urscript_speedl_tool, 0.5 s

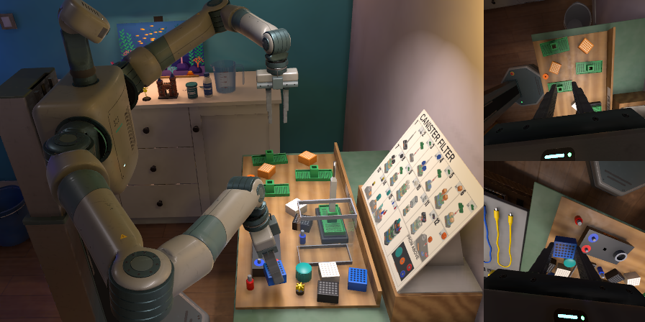R 37 830 829, 24 97 5, -20 -1 98, 52. L 82 669 1357, 0 100 0, 100 0 -1, 38. Base. Camera 1720, -3 52 85, 100 5 0

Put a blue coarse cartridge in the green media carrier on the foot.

speedl(in_tool([-0.043, 0.176, -0.056, 0.16, 0.00, 0.65]), a=5) # right
rq_move(157) # right
speedl(in_tool([0.001, 0.000, 0.000, 0.00, 0.00, 0.00]), a=5) # left
rq_move(180) # left
set_base([0.000, 0.000, 0.000])
